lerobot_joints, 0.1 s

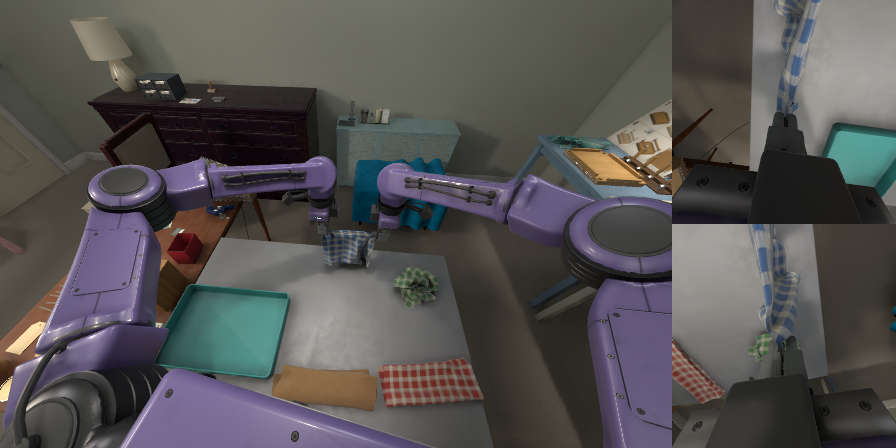R joints 112 8 55 74 -37 -80 -18, 562 -21 207, 3 0 -100, 100 9 3, 7. L joints 104 37 69 92 -54 -91 -6, 547 159 207, 3 1 -100, -100 -8 -4, 2. Torso joints 776. Base. Camera 127 18 730, 64 15 -75, 23 -97 0
{"right_j1.pos": 111.7, "right_j2.pos": 7.5, "right_j3.pos": 55.5, "right_j4.pos": 73.8, "right_j5.pos": -37.4, "right_j6.pos": -80.1, "right_j7.pos": -18.2, "right_grip.pos": 7, "left_j1.pos": 104.1, "left_j2.pos": 36.7, "left_j3.pos": 69.1, "left_j4.pos": 91.8, "left_j5.pos": -53.6, "left_j6.pos": -91.4, "left_j7.pos": -5.7, "left_grip.pos": 2, "t1.pos": 776.5, "forward.pos": 0.0, "left.pos": 0.0, "turn_left.pos": 0.0}

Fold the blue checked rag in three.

{"right_j1.pos": 113.1, "right_j2.pos": 9.1, "right_j3.pos": 53.4, "right_j4.pos": 82.9, "right_j5.pos": -44.1, "right_j6.pos": -71.9, "right_j7.pos": -14.3, "right_grip.pos": 7, "left_j1.pos": 103.1, "left_j2.pos": 40.7, "left_j3.pos": 68.1, "left_j4.pos": 100.1, "left_j5.pos": -60.9, "left_j6.pos": -87.1, "left_j7.pos": -2.1, "left_grip.pos": 0, "t1.pos": 775.9, "forward.pos": 0.0, "left.pos": 0.0, "turn_left.pos": 0.0}
